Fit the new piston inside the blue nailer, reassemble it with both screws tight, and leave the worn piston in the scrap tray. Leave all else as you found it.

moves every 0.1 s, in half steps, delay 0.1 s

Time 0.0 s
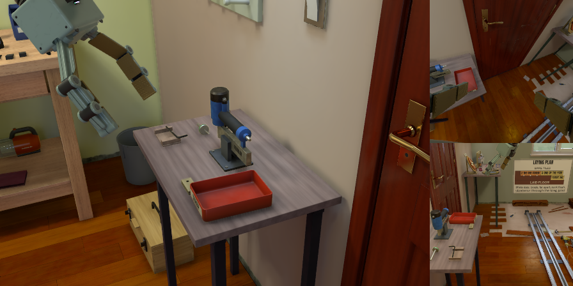C529 R463582428554582482480492402176e347419462

hold
B500498500
B500493500
B500486500
B500478500
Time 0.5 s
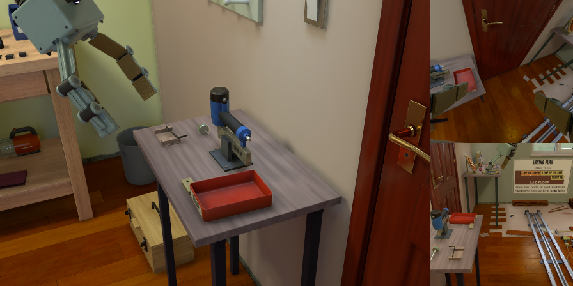C529 R464582426554582482480492402176e348419459

B500470500
B500463499
B499457499
B499452499
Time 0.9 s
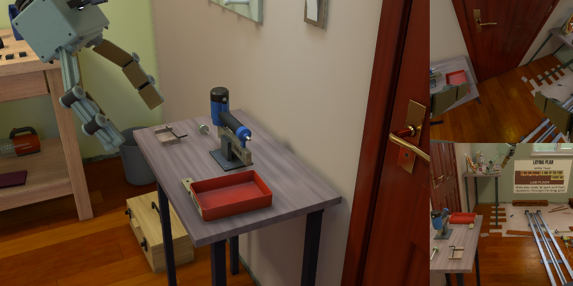C529 R470582412554582482480492402176e354419445

B500447500
B500442500
B500438499
B500435499
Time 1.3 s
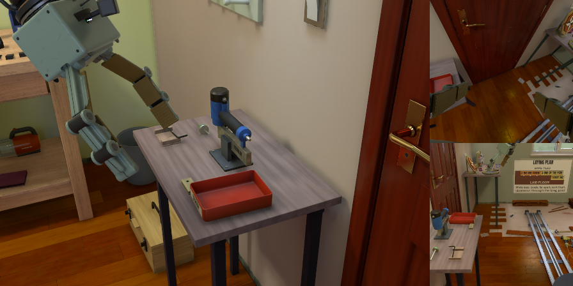C529 R479581390554582482480492402176e363419423

B500433499
B500431499
B500430499
B500430499
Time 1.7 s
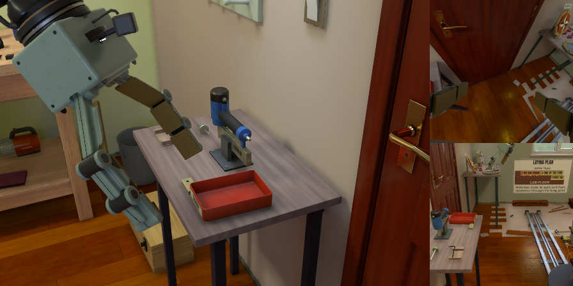C529 R491582362554582482480492402176e375419397

B500430500
B500432500
B500434499
B500438499
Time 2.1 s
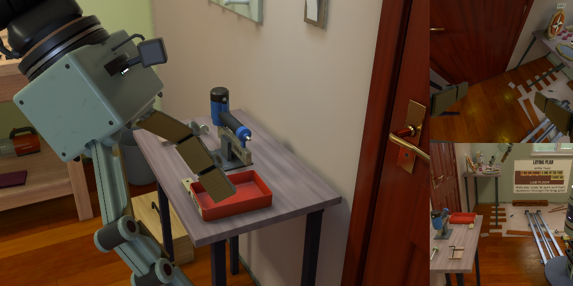C529 R502582336554582482479492402176e386419370

B500442499
B500446499
B500451500
B500457500
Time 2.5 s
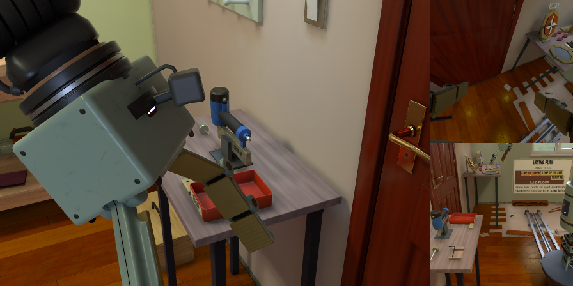C529 R511582314554582482479492402176e395419348

B500463500
B500470499
B500477499
B500484500
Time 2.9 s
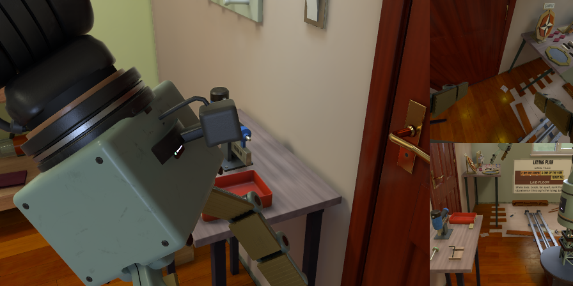C529 R516582301554582482479492402176e400419336

B500491500
hold
hold
hold
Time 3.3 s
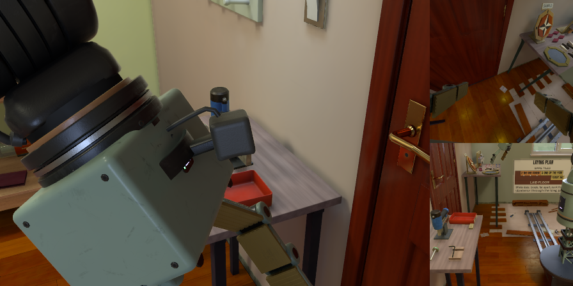C529 R517582299554582482479492403176e401419334

hold
hold
R496502514495492502500
R490504528490484504500
R483506551481472505500
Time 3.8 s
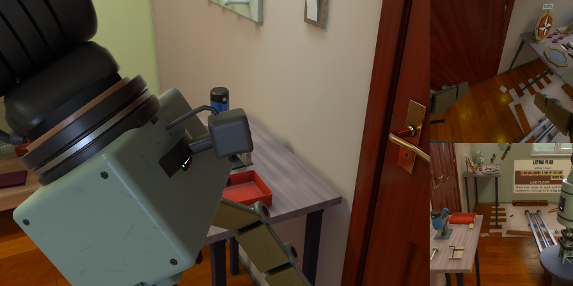C529 R516582301554582482483490402176e401419335

R478508569474460506500
R475510581468454508500
R474512584466450510500
R473512586466450510500
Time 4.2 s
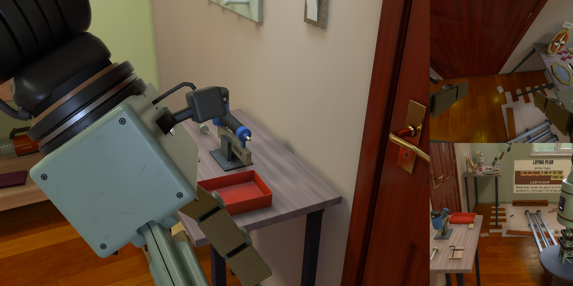C529 R512583316555581481512469406176e400417344

R473510586468450510500
R473508586468450510500
R474510584468450508500
R474510584468450508500
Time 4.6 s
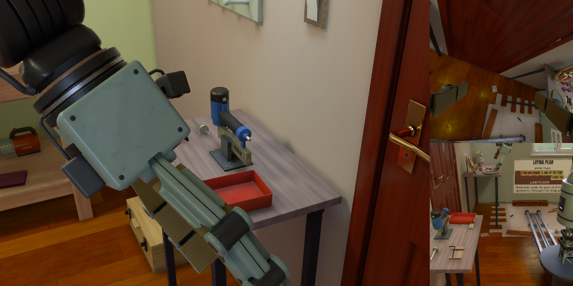C529 R506585334557580480547449428176e398416354

R476510583468450508500
R474510582468448508500
R474510582468448508500
R474510582467450506500
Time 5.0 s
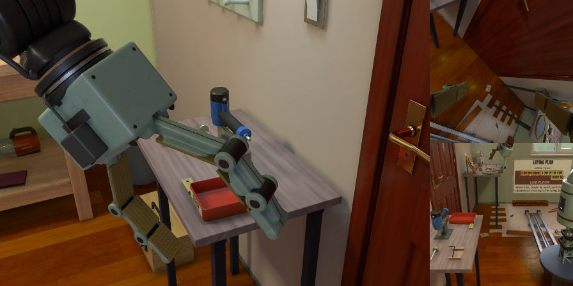C529 R501588351559578482571439465176e398416363

R475510585467450506500
R474512582467450506500
R475510581468450504500
R474508582468450504500
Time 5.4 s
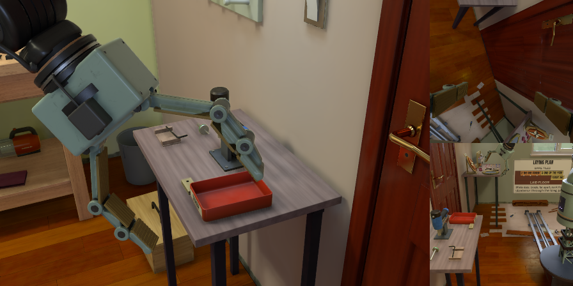C529 R495590369563576484578438509176e398417374

R476508583466450503500
R475510581466450503500
R475510581467450501500
R477508581465450501500
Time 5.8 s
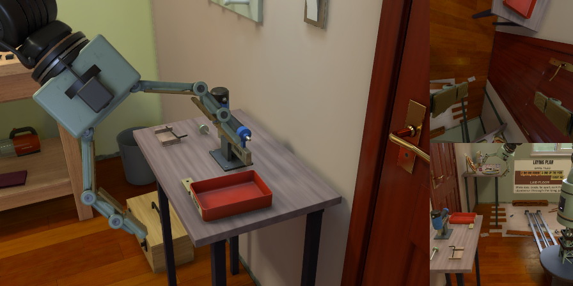C529 R490592386566574488568448551176e397418385

R474510582465450501500
R474512582466452499500
R475510581467452497500
R476508583465450496500
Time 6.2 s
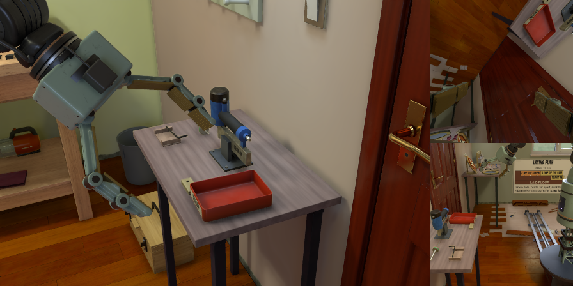C529 R485594404570571492543467584176e396421396

R476510583465450496500
R474510584463452495500
R474510584464452494500
R474510584464452494500
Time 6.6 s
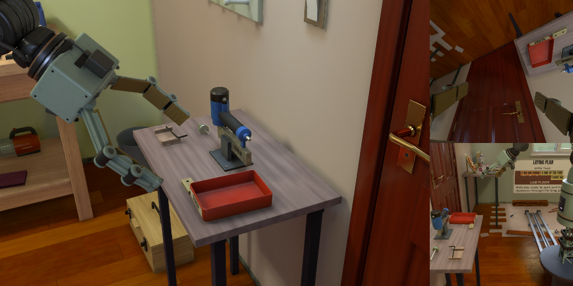C529 R480596421574568498509492599176e395424409

R474510582464452492500
R475508585463454489500
R474510584463454489500
R473510586462454488500
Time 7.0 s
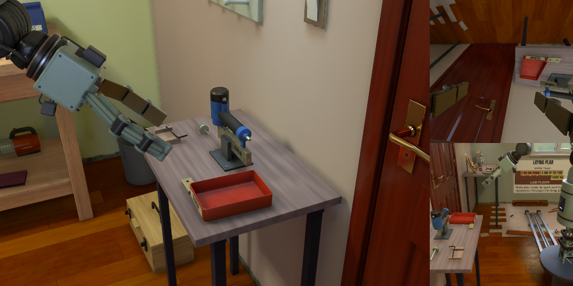C529 R474598439577563505476521595176e393429422

R473510586462454486500
R474510589463454485500
R474510589464456483500
R472510588462456482500
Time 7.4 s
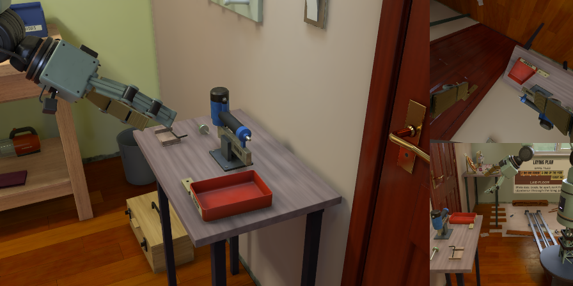C529 R469600457580559513452550572176e389434435

R471510590463456480500
R473510591464456478500
R473510591464458478500
R472512592462460476500
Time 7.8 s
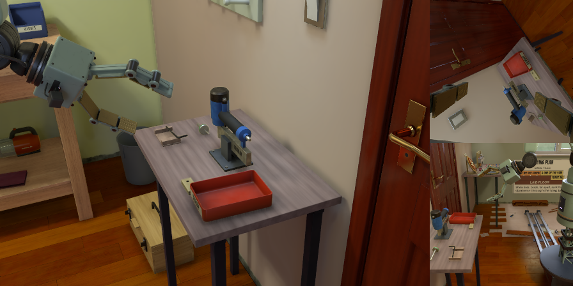C529 R463602477582552522443574536176e385442449

R470510592463460474500
R471510590463462474500
R474508584468466474500
R479508565476474479500
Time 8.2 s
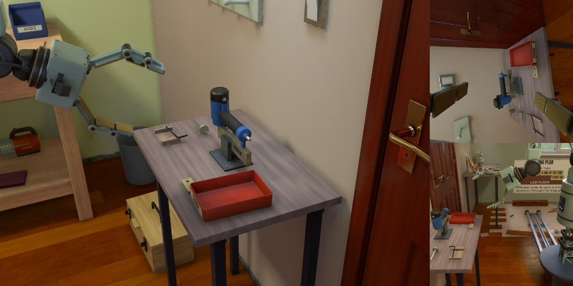C529 R457604496584545531454589498176e380450461

R487506542484482487500
R495502517494490493500
hold
hold
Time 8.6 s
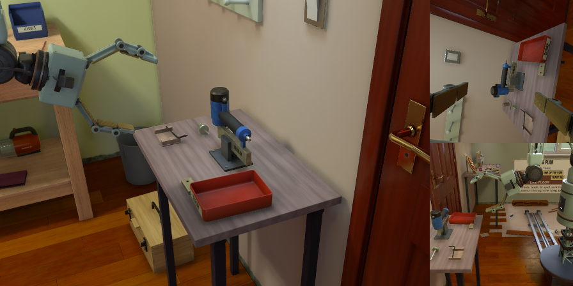C529 R455605504584541535463591484176e379453465

hold
R496510514500498500460
R494524530500498500460
R488544554500498500460
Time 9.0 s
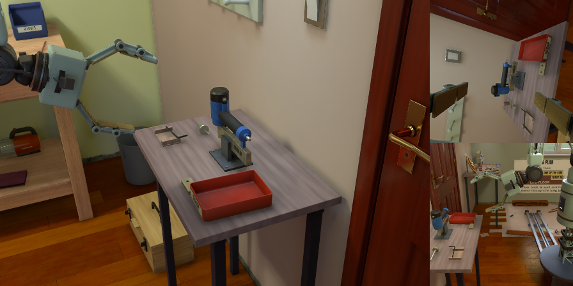C529 R454606505584541537463591484176e379455467

R484560574500498500500
R481570587500496500500
R479574591500494500500
R479574591501492503500
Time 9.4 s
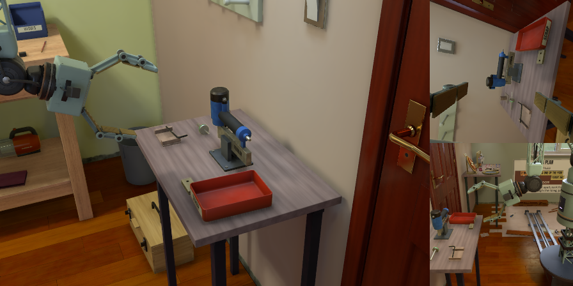C529 R451619521584540537464592483172e375470481

R481572592501492503460
R489572584501492503460
R496574578500492500460
R506576568502492501460
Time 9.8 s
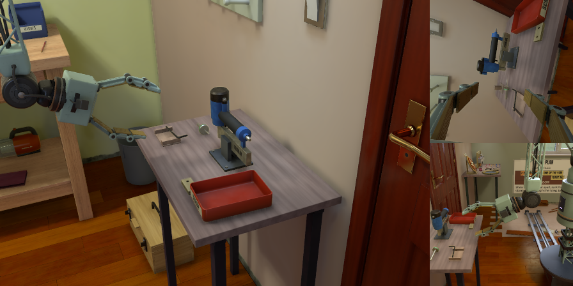C529 R448635539582541540464591482116e373486492

R511576561501492503460
R516572554501492503460
R517566548501492503460
R513550536502494501460
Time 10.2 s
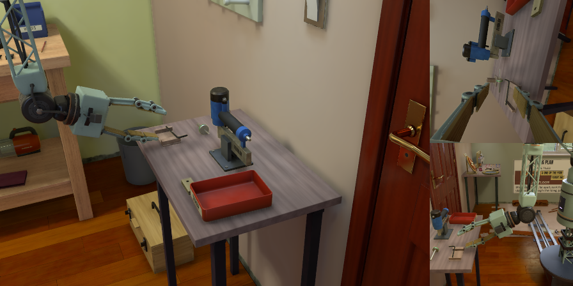C529 R451651552581540542464591481058e376502498

R512528529502494501460
R518516529503494499470
hold
hold
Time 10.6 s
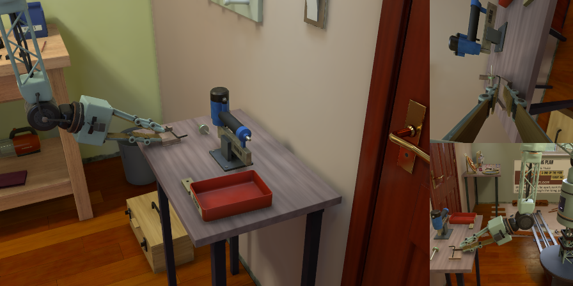C529 R449657553580543541462590478011e375504500

R524498530
hold
R522498526
R517498522
R511498515
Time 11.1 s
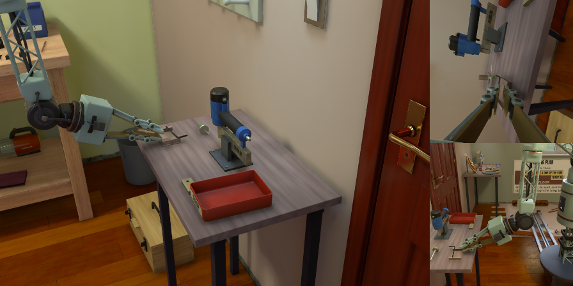C529 R449657553580544541462590478011e374504499

R505498509
R501496503
R498496499505496498500
R496500498
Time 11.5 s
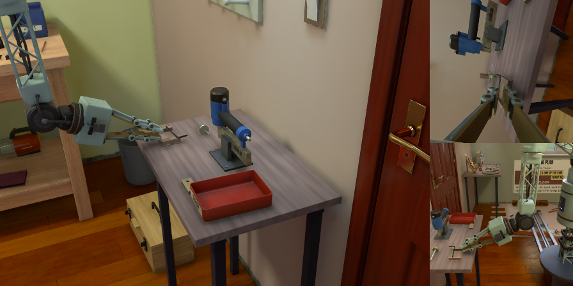C529 R449657554580542544464591479010e375505500

R497500503
R502500510
R506498516500502500500
R514500514
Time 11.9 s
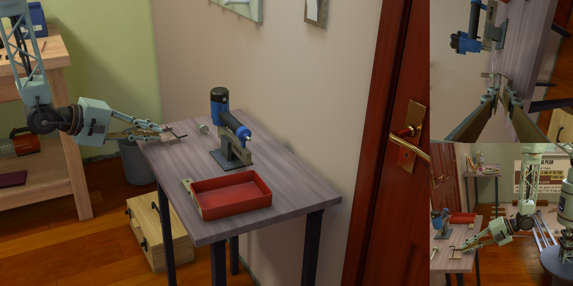C529 R449657555580541544464591480010e375505500

R516500513
R516502509
R511502505
R506500502
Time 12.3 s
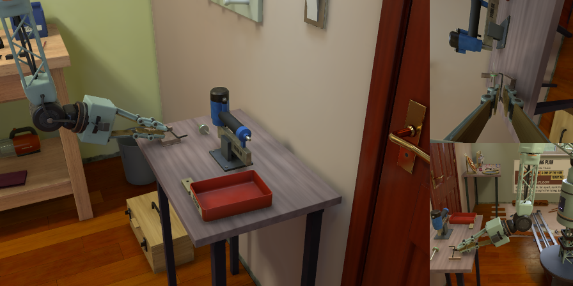C529 R452657557580541544464591480010e376506500

hold
hold
hold
R506504502
R513506505
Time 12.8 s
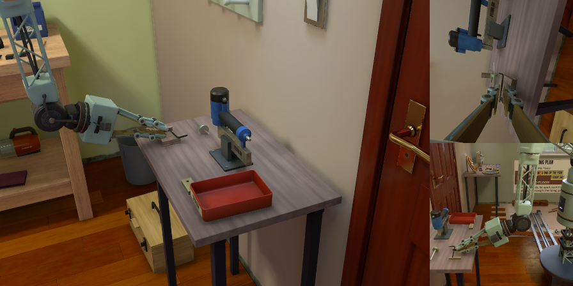C529 R452657557580541544464591480010e377506500

R524512510
R527514513
R523514512500498500500
R516506509
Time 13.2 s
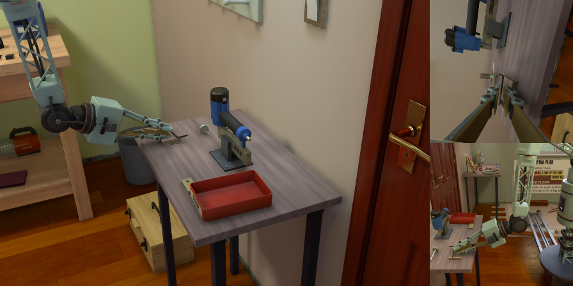C529 R457659560580541543464591480010e380510499

R509504504
hold
hold
R502502501500500500490
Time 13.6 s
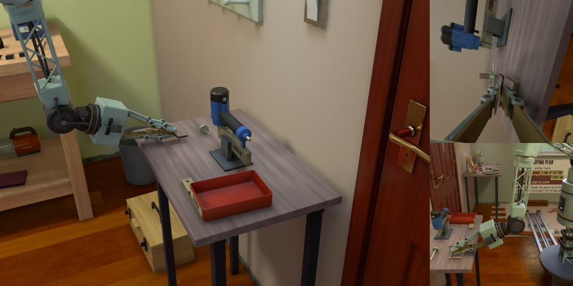C529 R459660560580541544464591480010e381510499

hold
hold
hold
hold
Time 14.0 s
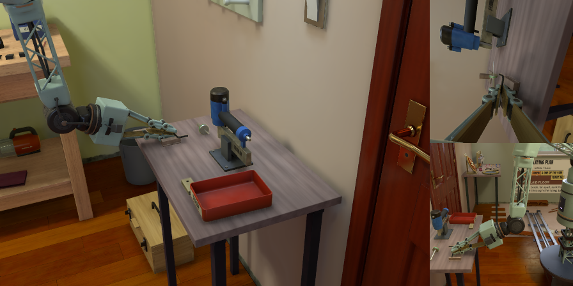C529 R459660561580541544464591480004e381510499

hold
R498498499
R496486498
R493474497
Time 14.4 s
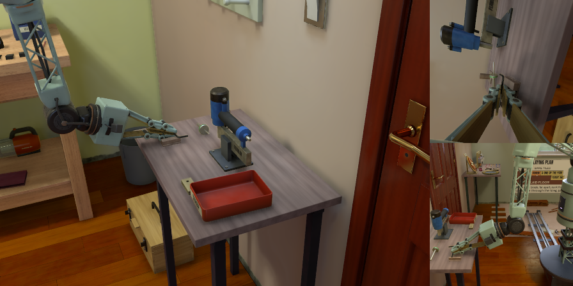C529 R459659561580541544465591480003e381509499

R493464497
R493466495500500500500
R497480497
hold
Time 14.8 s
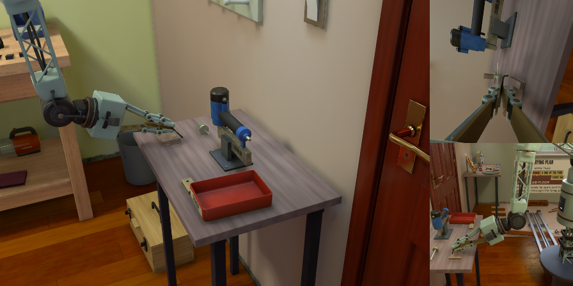C529 R458653560580541545464591480006e380503497

R500500500
hold
hold
hold
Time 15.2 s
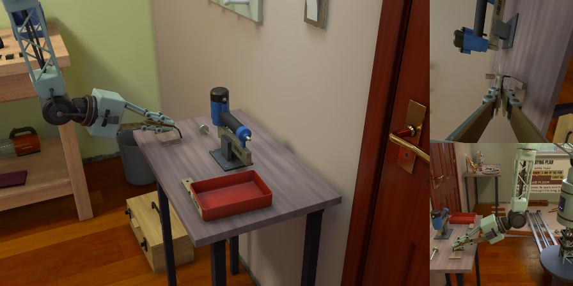C529 R458652560580541544465591480004e380503497

R499496502
R499492502501502498500
R497490503503506493500
R494492504506512485500
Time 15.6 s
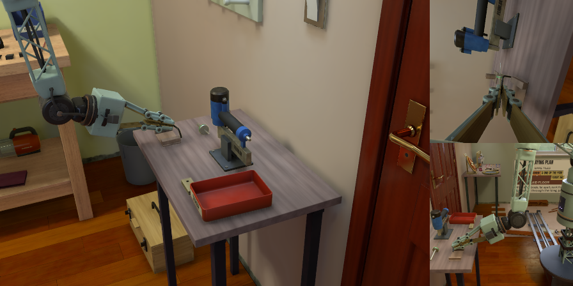C529 R458651560580540544465592481004e379503498

R489500506512522472500
R484506508514528462500
R477514508513530458500
R479514504514526462500
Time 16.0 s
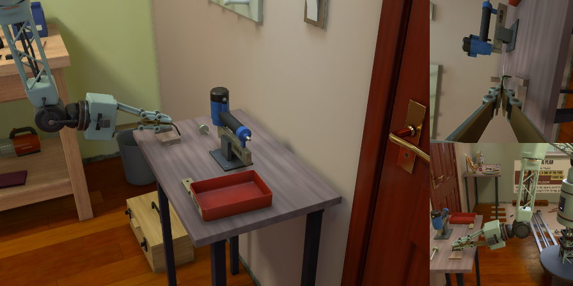C529 R455652561591522534480598491004e368522507

R487512501511516474500
R494510500506508485500
hold
hold
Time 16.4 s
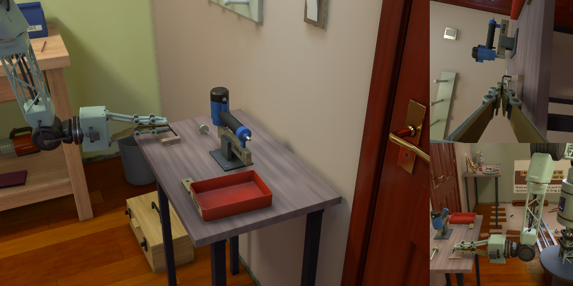C529 R453654562597505524495600498004e363536512

hold
hold
R500504500
R500506500500500500510
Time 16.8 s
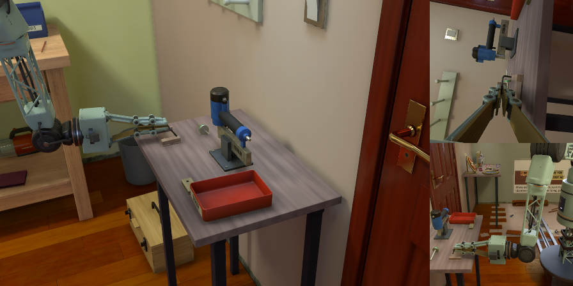C529 R453654562597505524495600498004e363536512

R500504500500500500505
hold
hold
hold
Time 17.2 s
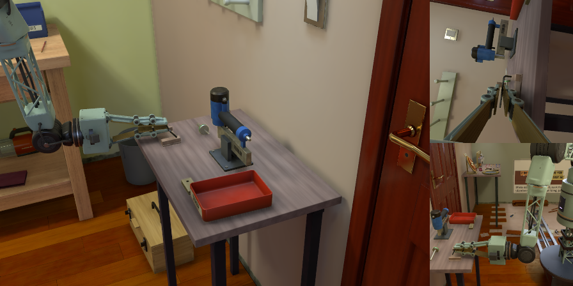C529 R453655562597505524495600498011e363536512

R498502499
R496502498497500501500
R493504497496500505500
R493506497496500509500
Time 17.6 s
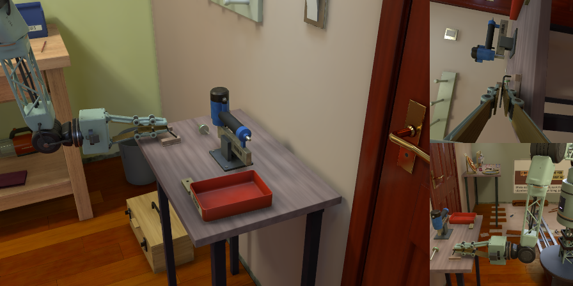C529 R452655562597506524494600497011e362535512

R493508497496500514500
R493508497492500518500
R493508497491500522500
R494510498490500524500
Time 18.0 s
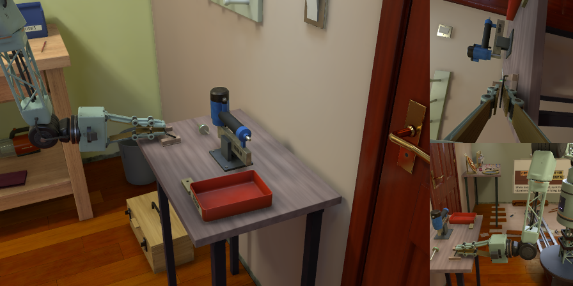C529 R451657561596517524485599493011e362527510

R496510498489502526500
R499510497489502526500
R500506500491500522500
R502506501492500518500
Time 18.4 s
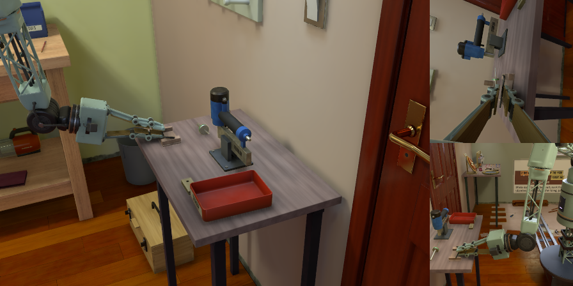C529 R450659560592533522469594487011e363517508

R502504501495500511500
hold
hold
hold
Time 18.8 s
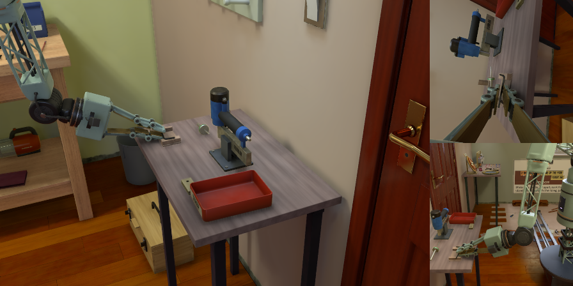C529 R450660561589540521463592484011e364514506

R503502499507498503500
R504504495511496505500
R504502491509496504500
R505502489
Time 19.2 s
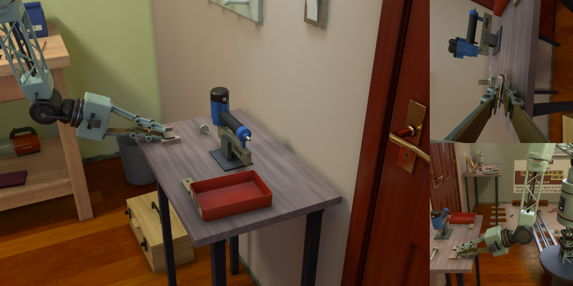C529 R450660560588540525461592488011e366513505

R504502491
R504502491
hold
hold
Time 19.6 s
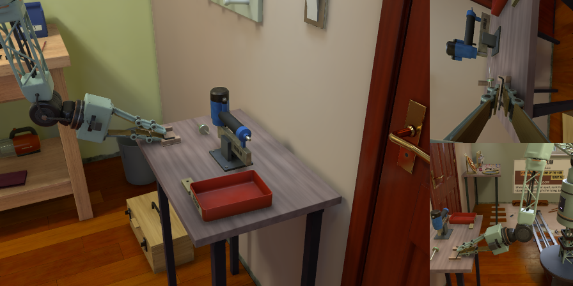C529 R451660558588540526461591489011e367512505

R500500500499500502489
hold
R500500500500500500500
hold
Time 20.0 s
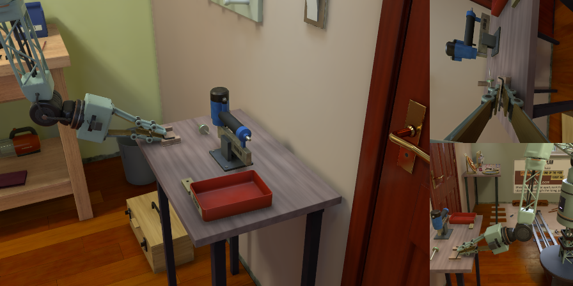C529 R451660558588541526461591489005e367512505

hold
hold
R500498500
R498486499
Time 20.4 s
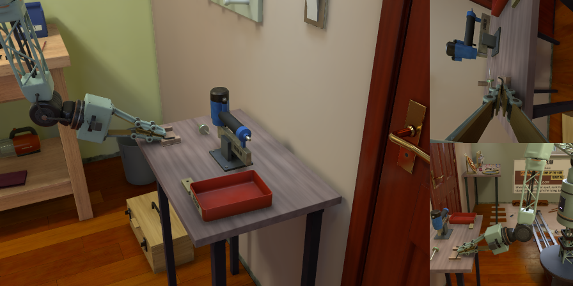C529 R451660558588541525461591489003e367512505

R494472500
R492464499
R494466498
R496480498
